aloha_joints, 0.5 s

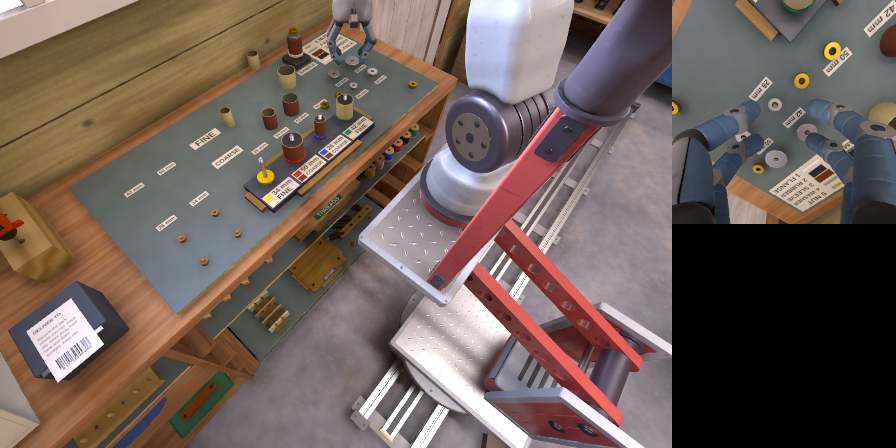R joints 20 22 118 0 40 -64, 719 -160 948, -1 0 -100, 73 69 0, 42, tips 18 -29 146, 18 30 146, -18 29 146, -18 -29 146. Torso joints 408. Base. Camera 228 465 1444, 32 -38 -87, -75 -66 1
[0.352, 0.391, 2.066, 0.003, 0.693, -1.111, 0.33, 0.018, -0.029, 0.146, 0.018, 0.030, 0.146, -0.018, 0.029, 0.146, -0.018, -0.029, 0.146, 0.408, 0.000, 0.000, 0.000]

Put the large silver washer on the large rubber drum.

[0.460, 0.603, 1.808, -0.001, 0.725, -0.616, 0.33, 0.019, -0.029, 0.147, 0.018, 0.029, 0.146, -0.018, 0.030, 0.146, -0.018, -0.028, 0.146, 0.408, 0.000, 0.000, 0.000]
